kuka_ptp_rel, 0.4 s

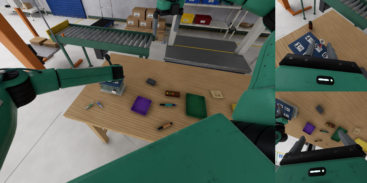R joints 125 53 -111 87 -70 99 -148, 607 -381 433, 0 0 -100, 0 -100 0, 110. L joints 88 1 -110 79 -147 69 -79, 739 -94 165, 82 1 -58, 2 -100 0, 38. Torso joints 698. Camera 127 -32 663, 58 -24 -78, -38 -92 0

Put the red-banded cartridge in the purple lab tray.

L: PTP_REL {A1 0.04, A2 -0.19, A3 -0.01, A4 -0.11, A5 0.17, A6 0.11, A7 -0.10}
L: GRIP(0.1)
